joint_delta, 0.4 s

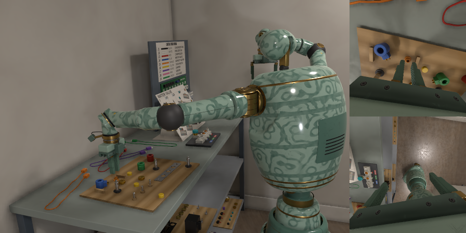R joints 140 50 -96 107 -107 134 -135, 408 -236 332, 0 0 -100, -57 -82 0, 110. L joints 99 91 -97 72 123 -99 42, 364 678 57, 1 0 -100, 52 -86 1, 18. Torso joints 285. Base. Camera -752 1056 537, 83 -51 -23, -53 -85 -6

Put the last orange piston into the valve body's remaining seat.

L471493480493491562470500 B500500500
